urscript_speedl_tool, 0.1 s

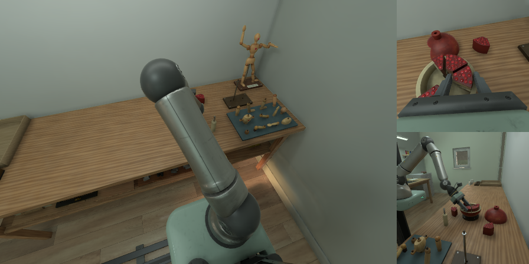R -40 640 668, -13 68 72, 98 0 17, 51. Camera 736, 0 79 61, 100 0 0

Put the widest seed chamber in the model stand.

speedl(in_tool([0.022, 0.000, -0.020, 0.00, 0.00, 0.00]), a=5)
rq_move(136)
